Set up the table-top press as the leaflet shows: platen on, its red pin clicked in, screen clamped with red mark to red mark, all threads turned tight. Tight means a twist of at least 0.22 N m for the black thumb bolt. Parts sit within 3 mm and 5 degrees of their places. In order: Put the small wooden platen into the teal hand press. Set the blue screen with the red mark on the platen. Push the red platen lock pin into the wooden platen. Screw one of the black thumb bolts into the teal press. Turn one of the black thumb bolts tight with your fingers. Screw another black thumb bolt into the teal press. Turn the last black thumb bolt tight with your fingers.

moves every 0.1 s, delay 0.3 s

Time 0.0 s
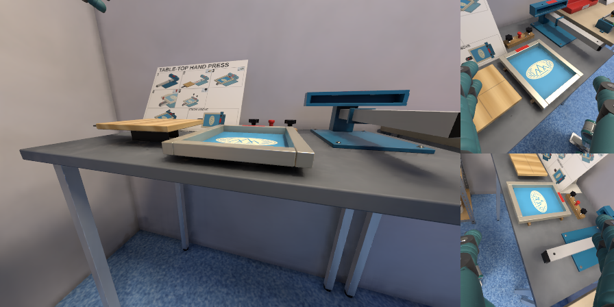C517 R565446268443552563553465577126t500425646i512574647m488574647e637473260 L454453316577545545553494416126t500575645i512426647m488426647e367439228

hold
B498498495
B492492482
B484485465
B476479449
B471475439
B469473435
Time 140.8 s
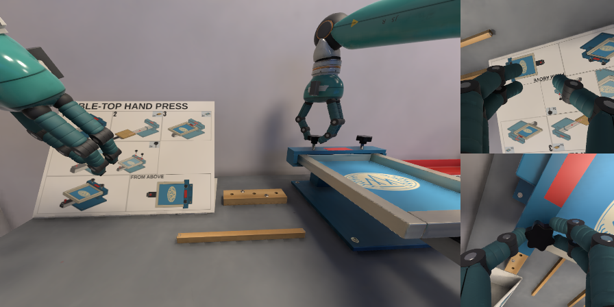C517 R558519356500600500537500407026t500480645i512521646m488524646e592471290 L448518306509588546405494529034t500526645i512475646m488475646e375480249

R496499497499559501500
R496499498499559500500
R496499498499559500500
R496499498500559501500
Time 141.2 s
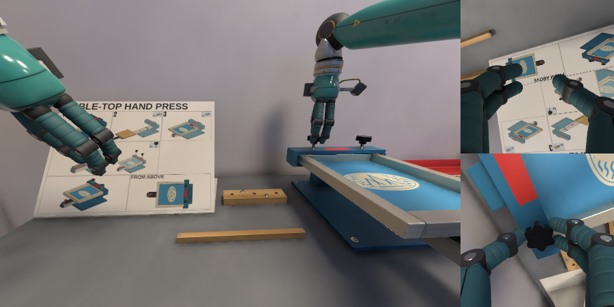C517 R559519356500600500451500413025t500480645i512521646m488524646e593471290 L448518306509588546405494529034t500526645i512475646m488475646e375480249

R496499499500559501500
R497499499500560501500
R497499500500559500500
R497499500499555500500t500523490i500482494m500482495
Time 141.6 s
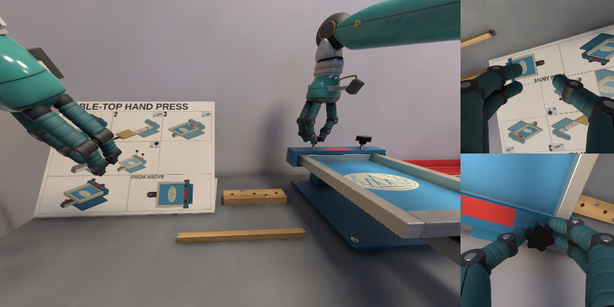C517 R558519355500600500402500483025t500480645i512521646m488524646e593472290 L448518306509588546405494529034t500526645i512475646m488475646e375480249

R498499500500534501500t500508497i500494498m500494498
R499499501500507501500t500499500i500501500m500501500
R500500501500477500500t500498500i500502500m500502500
R500500501501454500500t500497500i500503500m500503500
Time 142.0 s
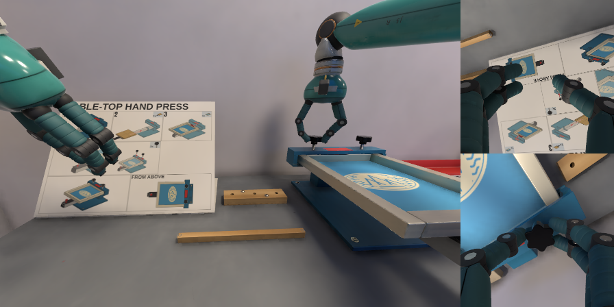C517 R558519354500600500420500560026t500480645i512521646m488525647e593472290 L448518306509588546405494529034t500526645i512475646m488475646e375480249

R500500501501444500500t500497500i500504500m500504500
R500500501500441500500t500493500i500505500
R499500501500440499500t500493500m500501500
R499500501501440500500
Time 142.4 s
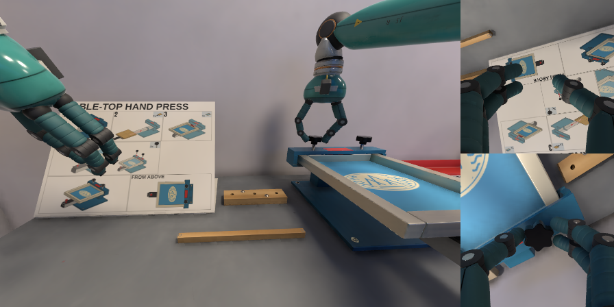C517 R558519355499600501402499522032t500476645i512524646m488527647e593472290 L448518306509588546405494529034t500526645i512475646m488475646e375480249

R499500501501441500500t500499500
R500500501501441500500
R499500501501440500500
R499500500501440500500t500501500
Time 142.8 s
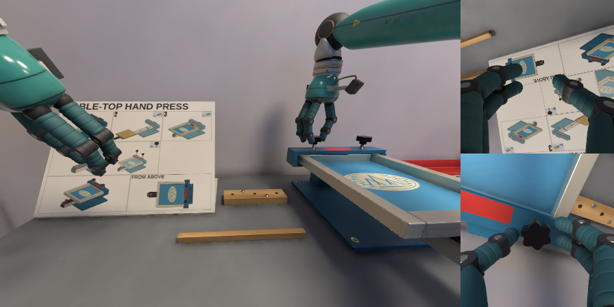C517 R558519355499600500422500438042t500469645i512528647m488529647e593471290 L448518306509588546405494529034t500526645i512475646m488475646e375480249

R499500500501440500500
R499500500501441500500
R499500500501441500500
R499500499500441499500
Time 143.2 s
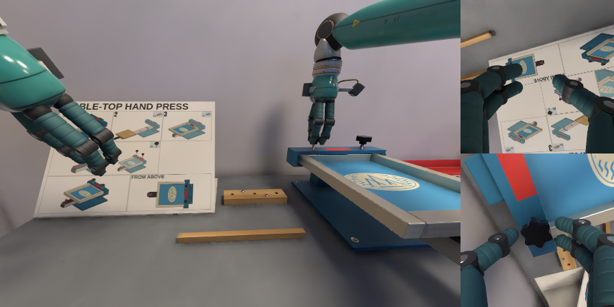C517 R557519355499600500499500400041t500470646i512528647m488529647e592470290 L448518306509588546405494529034t500526645i512475646m488475646e375480249

R499500499500440499500
R499500499501440500500
R500500499501441501500
R500500499501441500500
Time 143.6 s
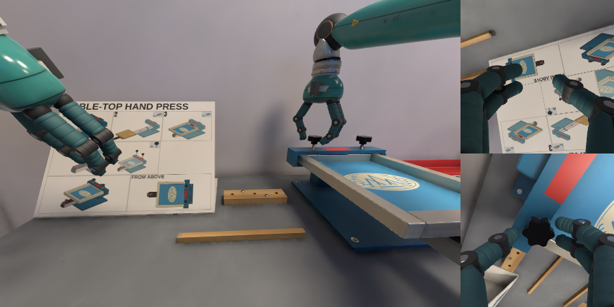C517 R557519355500600499577499436041t500470646i512528647m488529647e592470290 L448518306509588546405494529034t500526645i512475646m488475646e375480249

R500500499501441500500
R501499499500440500500
R501499499500440500500
R501500499501441500500
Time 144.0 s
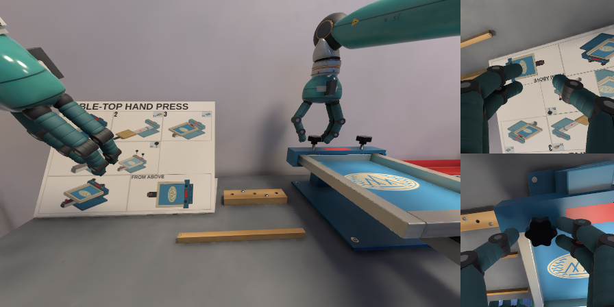C517 R557519355500600500598500520041t500470646i512528647m488529647e593470290 L448518306509588546405494529034t500526645i512475646m488475646e375480249

R501500499501441500500
R501500499501441500500
R501500500500441500500
R501500500500445500500t500504500i500496500
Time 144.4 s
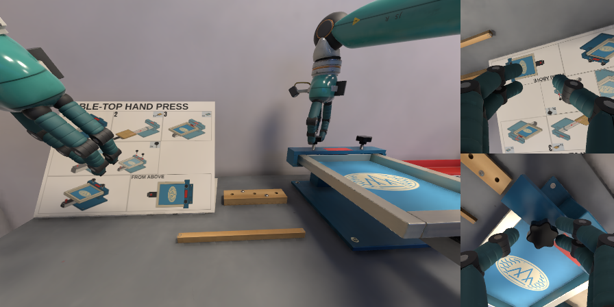C517 R557519354500600500546500589041t500470646i512528647m488529647e593469289 L448518306509588546405494529034t500526645i512475646m488475646e375480249

R500500500500465500500t500505500i500495500
R500500500500487500500t500505500i500495500
Rt500505500i500495500
Rt500505500i500495500
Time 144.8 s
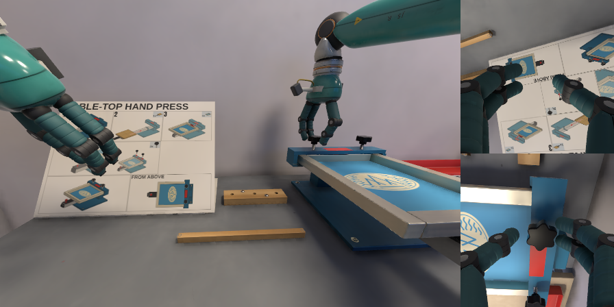C517 R557519354500600500467500594039t500472646i512527646m488529647e594469289 L448518306509588546405494529034t500526645i512475646m488475646e375480249

Rt500505500i500495500
Rt500505500i500501500
Rt500501500i500499500m500499500
Rt500509496i500492497m500492498
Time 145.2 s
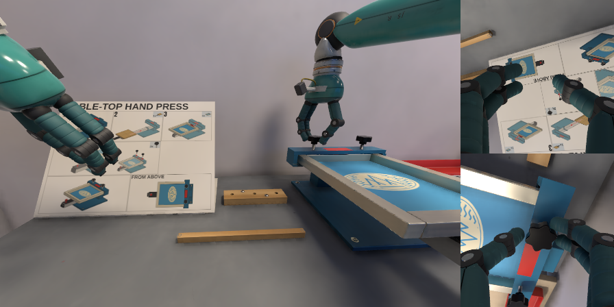C517 R557519354500600500462500592030t500478645i512522647m488529647e593469289 L448518306509588546405494529034t500526645i512475646m488475646e375480249

Rt500517493i500484495m500486497
Rt500522490i500481493m500483495
Rt500520491
Rt500521491i500482494m500485496
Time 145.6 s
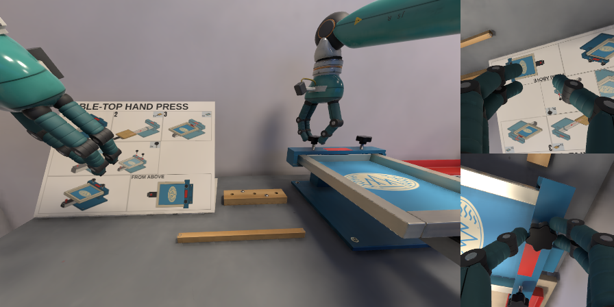C517 R557519354500600500462500593025t500481645i512521646m488525646e594469289 L448518306509588546405494529034t500526645i512475646m488475646e375480249

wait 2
R500499501500525500500
R500499500500549500500
R500499500500558500500t500524489i500480492m500483494
R500499500499560500500t500526487i500477491m500480493
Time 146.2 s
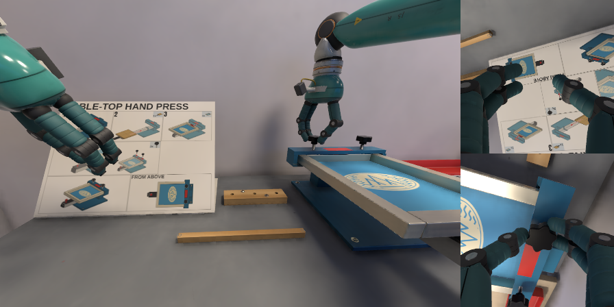C517 R557519354500600500466500594023t500482645i512519646m488525646e593469289 L448518306509588546405494529034t500526645i512475646m488475646e375480249

R501499500499561500500t500528485i500475489m500477492
R501499499499561500500
R501499499499560500500
R501499498498560500500
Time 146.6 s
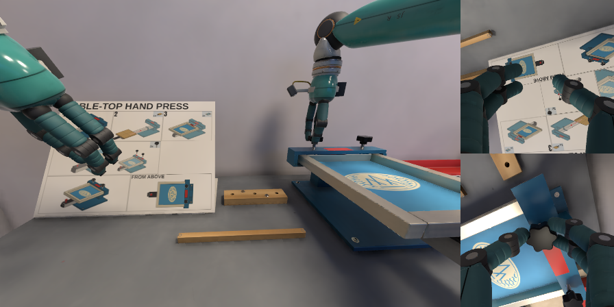C517 R557519355500600501549500587023t500482645i512520646m488525646e593469289 L448518306509588546405494529034t500526645i512475646m488475646e375480249

R501499497498561500500
R501499496498561500500e499504500
R501499496499560500500
R500499495499560501500
